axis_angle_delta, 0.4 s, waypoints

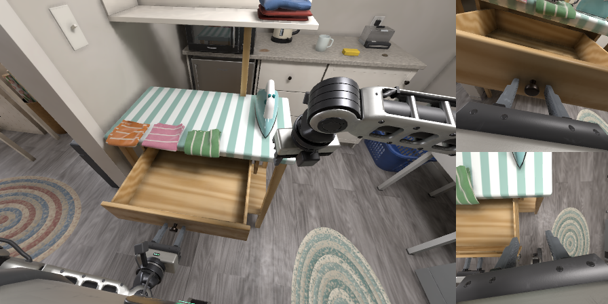R 407 -102 1018, 30 0 -95, 18 -98 5, 54. L 271 220 752, 91 -1 -41, -1 -100 0, 53. Base. Head 9 49. Camera 117 12 1355, 65 10 -75, 15 -99 0

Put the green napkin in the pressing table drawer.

left position: -0.3 -0.1 1.0; rotation: -0.05 -1.00 0.03 0.1; gripper: 5.2
